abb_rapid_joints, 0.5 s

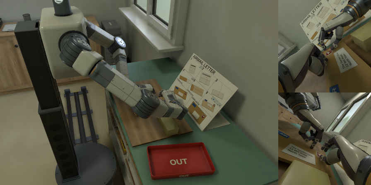R joints 52 33 -91 54 -6 62 54, 535 -87 52, 3 69 -72, 3 72 70, 18, tips 16 30 124, 24 64 125, 7 64 126, -10 40 66, -21 39 60. L joints 53 8 -111 93 -11 -90 112, 484 -55 37, 43 1 -90, -90 -4 -43, 0, tips 21 -44 80, 17 -49 125, 7 -44 74, -10 -40 66, -23 -38 59. Torso joints 791. Base. Camera 58 -1005 854, 27 76 -60, 95 -32 2
T_ROB_R: MoveAbsJ [52.0,33.2,-90.7,54.2,-5.7,61.7,54.0], vmax, fine, tool0;
T_ROB_R: g_MoveTo 18.3;
T_ROB_R: Set_thumb [15.6,30.4,124.2];
T_ROB_R: Set_index [24.0,63.6,125.5];
T_ROB_R: Set_middle [6.7,63.6,125.7];
T_ROB_R: Set_ring [-9.9,40.2,66.1];
T_ROB_R: Set_little [-21.2,39.2,59.6];
T_ROB_L: MoveAbsJ [53.4,7.8,-110.6,93.0,-10.7,-90.4,112.4], vmax, fine, tool0;
T_ROB_L: g_MoveTo 0.0;
T_ROB_L: Set_thumb [21.1,-44.3,80.1];
T_ROB_L: Set_index [17.1,-48.8,124.7];
T_ROB_L: Set_middle [6.5,-43.8,74.1];
T_ROB_L: Set_ring [-9.8,-40.0,66.0];
T_ROB_L: Set_little [-22.6,-38.5,59.2];
Set_torso [791.3];
Set_base [0.0,0.0,0.0];

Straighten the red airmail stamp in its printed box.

T_ROB_R: MoveAbsJ [51.9,32.5,-90.6,53.6,-5.7,61.5,54.0], vmax, fine, tool0;
T_ROB_R: g_MoveTo 18.9;
T_ROB_R: Set_thumb [15.4,30.2,124.2];
T_ROB_R: Set_middle [6.7,63.7,125.6];
T_ROB_R: Set_ring [-10.0,40.3,66.1];
T_ROB_R: Set_little [-20.9,39.1,59.6];
T_ROB_L: MoveAbsJ [53.3,7.8,-110.6,92.4,-10.4,-89.7,112.4], vmax, fine, tool0;
T_ROB_L: Set_thumb [21.0,-44.4,80.2];
T_ROB_L: Set_index [17.0,-46.5,123.8];
T_ROB_L: Set_ring [-9.9,-40.0,65.9];
T_ROB_L: Set_little [-22.6,-38.4,59.2];
Set_base [0.0,-0.1,0.0];
